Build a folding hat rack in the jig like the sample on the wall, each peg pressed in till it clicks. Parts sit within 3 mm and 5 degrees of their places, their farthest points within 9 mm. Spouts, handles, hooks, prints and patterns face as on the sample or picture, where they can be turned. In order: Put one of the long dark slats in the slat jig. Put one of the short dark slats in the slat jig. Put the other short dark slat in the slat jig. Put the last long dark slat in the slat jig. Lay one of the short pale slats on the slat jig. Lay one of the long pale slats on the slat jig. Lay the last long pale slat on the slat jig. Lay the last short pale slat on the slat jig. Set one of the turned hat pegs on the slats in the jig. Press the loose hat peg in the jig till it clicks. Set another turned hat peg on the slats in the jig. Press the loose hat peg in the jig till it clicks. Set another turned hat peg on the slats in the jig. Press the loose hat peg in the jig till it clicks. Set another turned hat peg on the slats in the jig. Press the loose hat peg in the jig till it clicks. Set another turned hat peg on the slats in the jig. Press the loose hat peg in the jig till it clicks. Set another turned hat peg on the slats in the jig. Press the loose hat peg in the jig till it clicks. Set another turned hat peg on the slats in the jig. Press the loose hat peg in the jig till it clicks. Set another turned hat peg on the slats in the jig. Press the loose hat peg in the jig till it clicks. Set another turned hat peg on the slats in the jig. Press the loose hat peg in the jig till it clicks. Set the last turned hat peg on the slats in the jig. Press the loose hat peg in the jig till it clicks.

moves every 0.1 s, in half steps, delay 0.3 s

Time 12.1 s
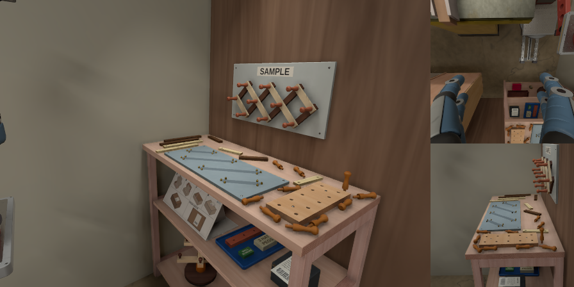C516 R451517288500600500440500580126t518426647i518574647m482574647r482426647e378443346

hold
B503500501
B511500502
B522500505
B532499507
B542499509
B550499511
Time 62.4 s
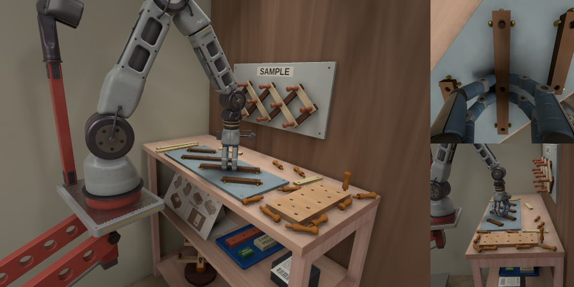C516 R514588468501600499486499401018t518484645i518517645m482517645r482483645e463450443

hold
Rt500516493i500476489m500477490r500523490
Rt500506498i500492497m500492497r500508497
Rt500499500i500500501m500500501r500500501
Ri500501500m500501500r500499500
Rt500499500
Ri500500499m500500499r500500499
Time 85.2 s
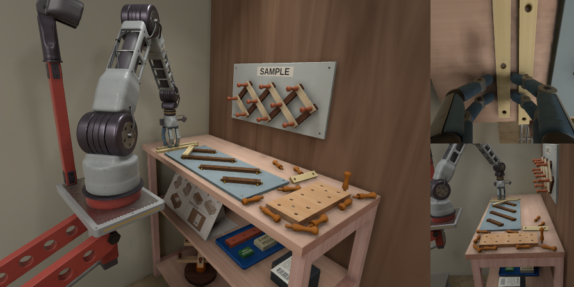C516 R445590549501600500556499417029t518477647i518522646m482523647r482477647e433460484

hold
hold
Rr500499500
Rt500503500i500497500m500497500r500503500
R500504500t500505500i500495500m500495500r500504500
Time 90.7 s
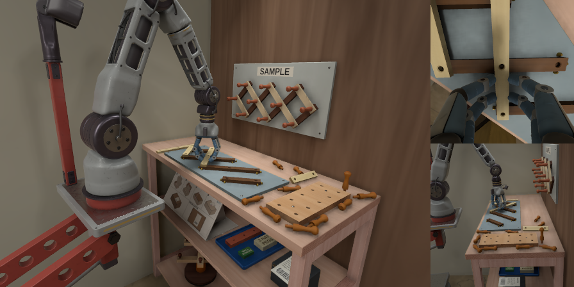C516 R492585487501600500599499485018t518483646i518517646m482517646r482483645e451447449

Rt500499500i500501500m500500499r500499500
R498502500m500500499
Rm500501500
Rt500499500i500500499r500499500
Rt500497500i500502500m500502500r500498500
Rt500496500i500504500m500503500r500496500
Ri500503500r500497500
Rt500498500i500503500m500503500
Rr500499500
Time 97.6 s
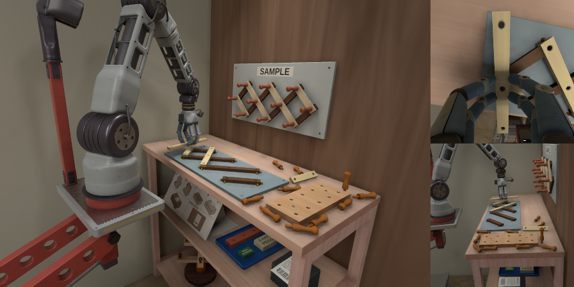C516 R474579519500600500578500437018t518483646i518517646m482517646r482483645e444449459

R583498400500470500500
R585498399498470500500
R584500402498468498500
R577504409498470498500
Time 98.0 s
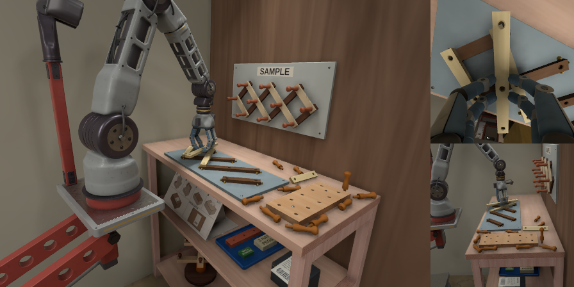C516 R492579496500600501590500457018t518483646i518517646m482517646r482483645e449447449

R566506421498476498500
R550508443498482498500
R531508465500488498500
R516506483
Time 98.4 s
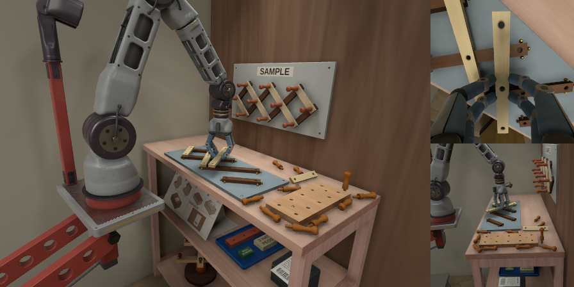C516 R508580475499600500597501477018t518483646i518517646m482517646r482483645e456447442

hold
R500502500498500500500
R500500500
hold
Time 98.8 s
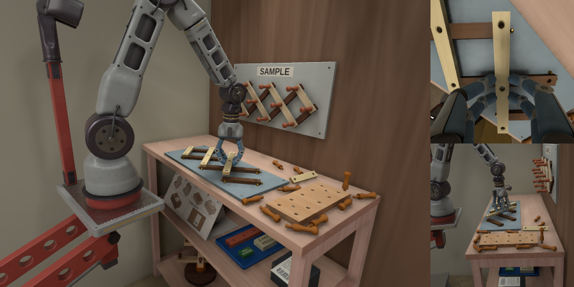C516 R514581468500600500599500485018t518483646i518517646m482517646r482483645e458448440

hold
hold
R500504500
R500510500500498500500
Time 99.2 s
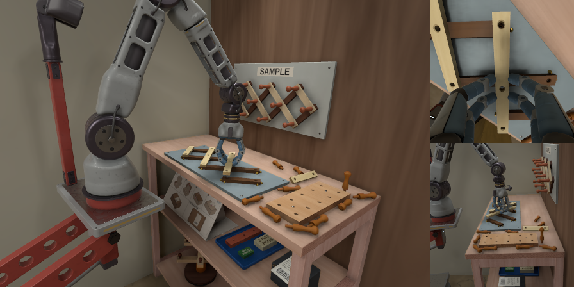C516 R514581468500600499599500484018t518483646i518517646m482517646r482483645e459448440

R500514500
R500516500502498498500
R500514500
R498508500500500500500
hold
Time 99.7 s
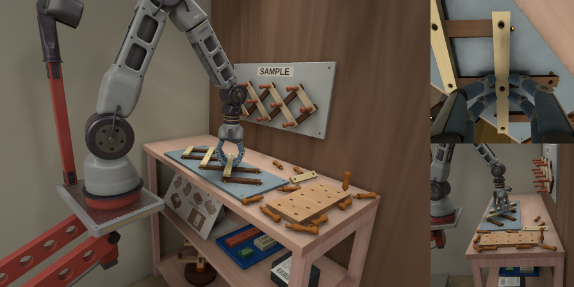C516 R514583468500600499599500486018t518483646i518517646m482517646r482483645e460449441

R500502500
hold
R500500500
Rt500511496i500484494m500485494r500515495
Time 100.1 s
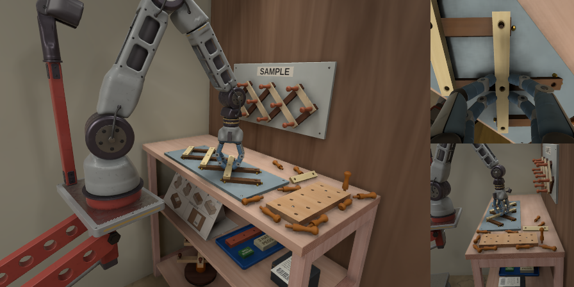C516 R514585468501600500599499486018t518483646i518517646m482517646r482483645e461449442

Rt500504499i500495499m500495499r500505499
Rt500499500i500501500m500501500r500499500
hold
Rt500499500
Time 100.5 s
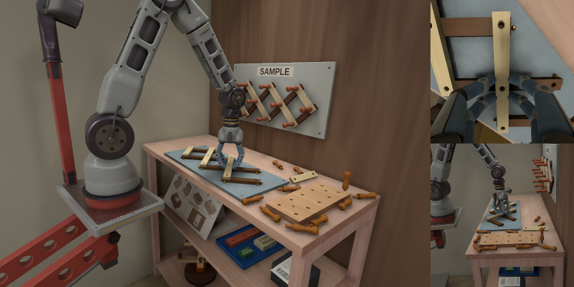C516 R514585468501600500599499486019t518483646i518518646m482517646r482482646e461449442

Ri500500499m500500499r500499500
Rt500497500i500503500m500502500r500497500
Rt500496500i500504500m500504500r500496500
Rt500497499
Rt500498500
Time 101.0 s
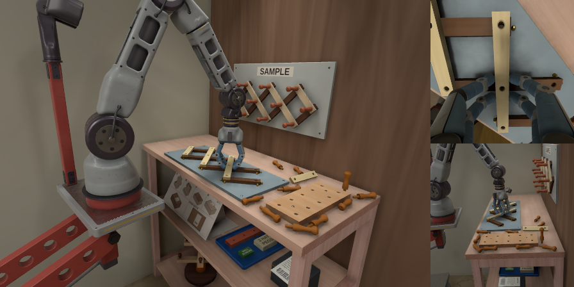C516 R514585468501600500599499486023t518481647i518520646m482519646r482480646e461449442

Rt500498500m500502500
Ri500501500
hold
Rr500499500
hold
R500496500
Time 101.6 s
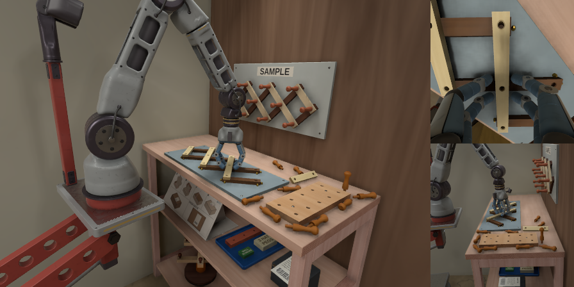C516 R514585468501600500599499486032t518476646i518524646m482524646r482476646e461449442

R500492500
R502486500
R508482499500504500500
R523480494500510500500
R545482491500518500500
R570488485500528500500
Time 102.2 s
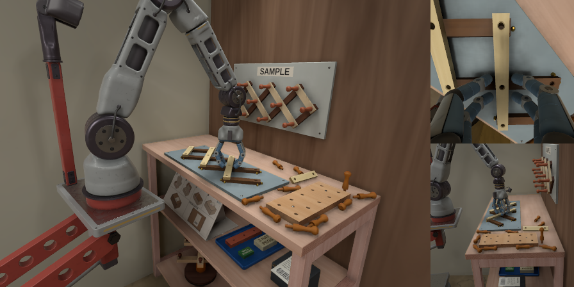C516 R514583468501600500599499486032t518476646i518524646m482524646r482476646e459448441

R592494479500538500500
R606500477500542500500
R612500476500544500500
R613500474500546500500
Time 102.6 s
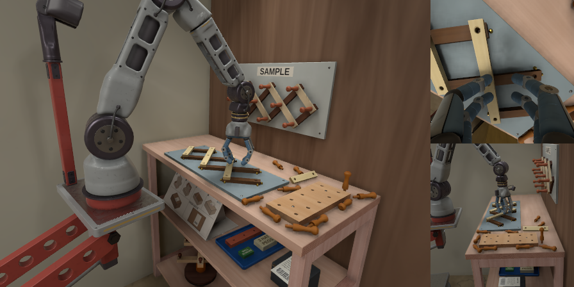C516 R526580465500600500595500469032t518476646i518524646m482524646r482476646e466451440

R613500474500548500500
R614502476500546498500
R608502477500544498500
R592506479500538500500
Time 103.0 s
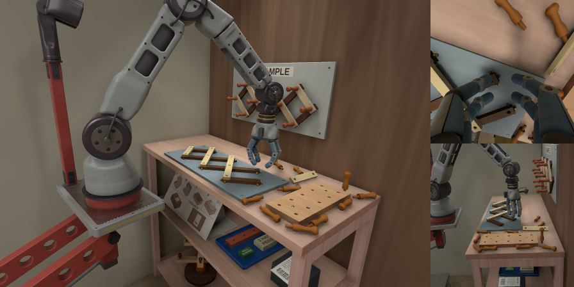C516 R550579460499600500579500439032t518476646i518524646m482524646r482476646e482460439

R572510482500530500500
R547512489500518498500
R525512494500510498500
R510508498
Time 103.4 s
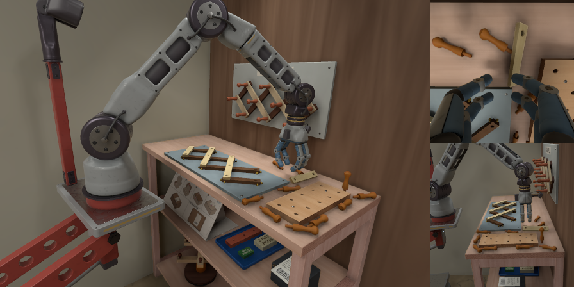C516 R572580454499600500556501417032t518476646i518524646m482524646r482476646e495470437

hold
hold
hold
hold
